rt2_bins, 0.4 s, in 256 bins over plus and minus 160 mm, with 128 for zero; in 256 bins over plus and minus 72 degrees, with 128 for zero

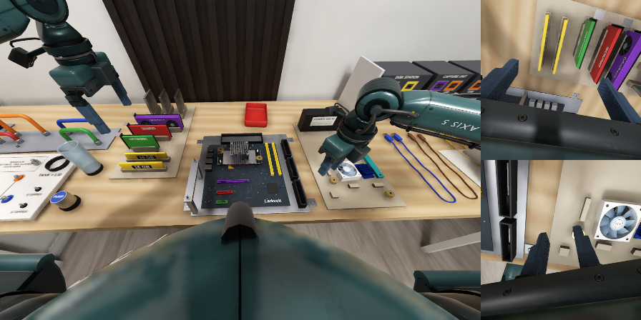R 380 -250 66, 1 0 -100, 46 -89 0, 34. L 461 318 192, 0 0 -100, 100 3 0, 110. Base. Head 0 50. Camera 107 0 428, 64 0 -77, 0 -100 0

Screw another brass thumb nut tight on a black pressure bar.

0 107 59 120 128 128 149 177 128 128 128 128 128 128 0 128 128 128 128 128
